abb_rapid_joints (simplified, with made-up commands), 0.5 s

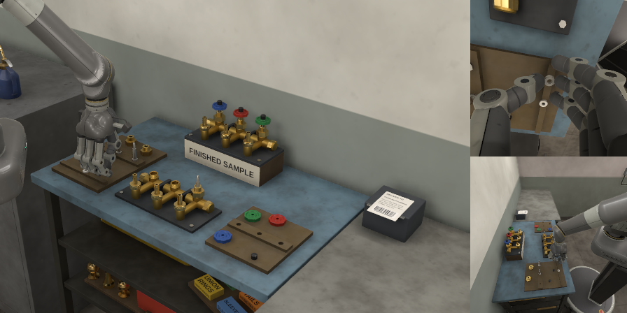R joints -96 49 -61 133 56 51 103, 340 259 66, 0 -1 -100, -68 -73 1, 13, tips 0 -18 175, 30 13 177, 0 19 178, -30 13 177. Torso joints 810. Base. Camera 324 -1283 917, 22 85 -48, 97 -24 2
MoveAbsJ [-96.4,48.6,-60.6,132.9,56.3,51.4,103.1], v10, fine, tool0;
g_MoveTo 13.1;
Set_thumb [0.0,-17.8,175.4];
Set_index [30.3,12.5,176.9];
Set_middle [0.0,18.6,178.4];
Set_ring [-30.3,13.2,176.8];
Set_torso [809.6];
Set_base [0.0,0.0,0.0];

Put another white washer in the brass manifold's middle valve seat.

MoveAbsJ [-78.9,40.2,-58.8,127.1,41.8,50.8,69.9], v300, fine, tool0;
g_MoveTo 0.0;
Set_thumb [0.0,-16.9,175.4];
Set_index [30.3,13.5,177.9];
Set_middle [0.0,13.7,176.4];
Set_ring [-30.3,14.0,177.2];
Set_torso [808.7];
Set_base [-0.1,0.0,0.0];
